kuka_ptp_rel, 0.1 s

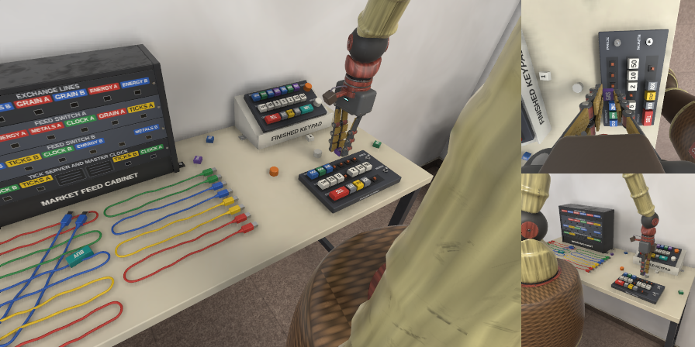R joints 17 17 39 93 0 31 58, 535 -156 86, 0 0 -100, -97 -25 0, 21. Torso joints 303. Base. Camera -57 274 570, 72 -24 -65, -29 -96 3

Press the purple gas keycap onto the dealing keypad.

PTP_REL {A1 -0.27, A2 -0.06, A3 0.45, A4 0.44, A5 0.21, A6 -0.87, A7 0.25}
GRIP(15.9)
